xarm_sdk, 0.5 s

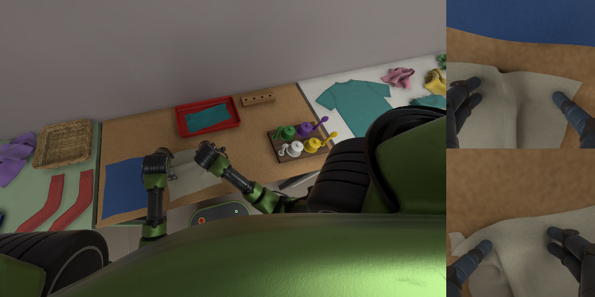R 388 -18 17, -1 -1 -100, -100 2 1, 71, tips 0 -46 146, 12 42 147, -12 42 147. L 403 168 17, 0 0 -100, 100 2 0, 93, tips 0 51 146, 12 -59 147, -12 -58 147. Base. Camera 87 -15 796, 41 -10 -91, -25 -97 0
right.set_servo_cartesian([388.0, -18.3, 16.6, 179.4, -0.3, -91.1])
right.set_gripper_position(478)
right.move_thumb(0.0, -46.0, 145.6)
right.move_index(11.5, 42.0, 146.6)
right.move_middle(-11.5, 42.2, 146.6)
left.set_servo_cartesian([403.3, 167.8, 17.0, -179.9, -0.1, 90.9])
left.set_gripper_position(624)
left.move_thumb(0.0, 50.9, 146.4)
left.move_index(11.5, -59.0, 147.5)
left.move_middle(-11.5, -58.4, 147.4)
base.move(0.0, 0.0, 0.0)

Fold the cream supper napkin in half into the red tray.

right.set_servo_cartesian([395.4, -18.7, 13.7, 179.1, -0.4, -91.2])
right.set_gripper_position(291)
right.move_thumb(0.0, -32.8, 144.9)
right.move_index(11.5, 26.4, 145.6)
right.move_middle(-11.5, 27.8, 145.6)
left.set_servo_cartesian([410.8, 167.9, 14.7, -179.7, -0.1, 90.9])
left.set_gripper_position(408)
left.move_thumb(0.0, 40.9, 145.4)
left.move_index(11.5, -46.2, 146.7)
left.move_middle(-11.5, -45.1, 147.2)
base.move(0.1, 0.1, 0.0)
